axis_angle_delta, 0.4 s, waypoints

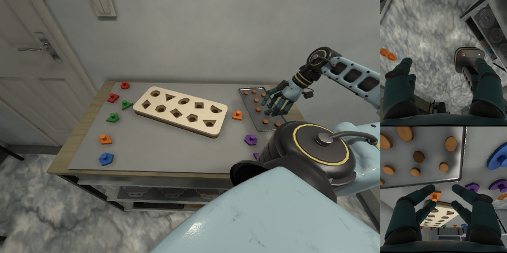R 212 -599 106, 27 27 -92, -71 71 0, 30, tips 19 -23 131, 19 23 131, -19 23 131, -19 -23 131. L 381 421 247, 0 0 -100, 0 -100 0, 112, tips 19 66 131, 19 -66 131, -19 -66 131, -19 66 131. Base. Head -43 51. Camera 106 -52 546, 46 -43 -78, -68 -73 0

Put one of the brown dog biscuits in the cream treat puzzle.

right position: 0.1 0.0 -6.8; rotation: -0.68 0.64 0.35 0.1; thumb: 0.0 0.1 -0.1; index: 0.0 0.1 0.0; middle: 0.0 0.1 0.0; ring: 0.0 0.0 0.0
left position: 0.0 0.0 0.0
base: 0.0 0.0 0.0
